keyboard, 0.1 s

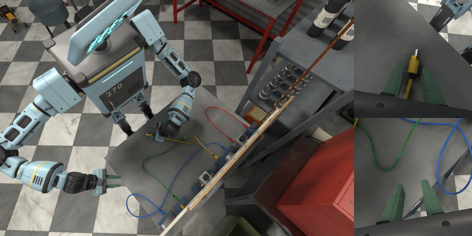R -327 972 120, 65 75 11, 16 1 -99, 29. L -183 1072 405, -60 79 13, 18 -2 98, 30. Base. Camera 1096, -3 90 44, 100 3 0

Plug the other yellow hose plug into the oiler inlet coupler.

L> f1
